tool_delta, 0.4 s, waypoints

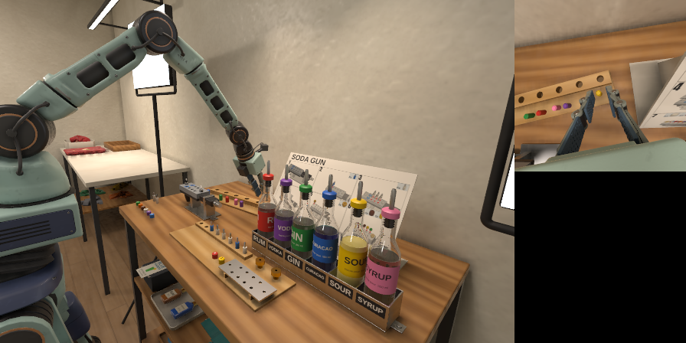R 20 321 956, 31 87 39, 77 1 -63, 28. Base. Camera 422, 0 24 97, 100 -1 0

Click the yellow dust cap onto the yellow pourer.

R502489524501501498500 B500500500
